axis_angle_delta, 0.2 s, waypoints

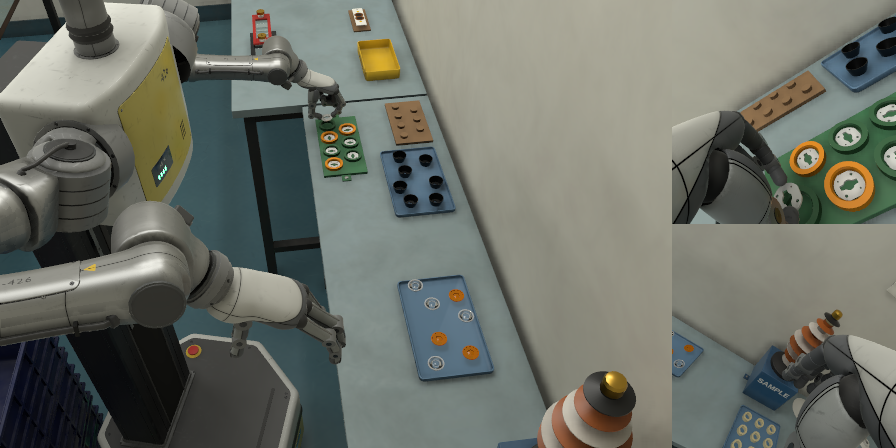R 418 -377 1241, 5 1 -100, 98 18 5, 104, tips 9 -10 133, 25 112 135, 7 113 135, -11 113 131. L 278 640 842, 8 -5 -100, -93 -35 -5, 12, tips 16 -30 122, 18 -69 124, 7 -48 70, -11 -46 62. Base. Camera 577 -823 1920, -14 69 -71, 99 16 -3

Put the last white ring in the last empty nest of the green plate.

right position: 0.0 0.0 0.0
left position: -0.1 0.0 -0.8; rotation: -0.40 0.91 -0.11 0.1; gripper: 0.0; thumb: 0.0 -0.5 -0.1; index: 0.0 0.3 -0.1; middle: 0.0 0.0 0.2; ring: 0.0 0.1 0.2
base: 0.0 0.0 0.0
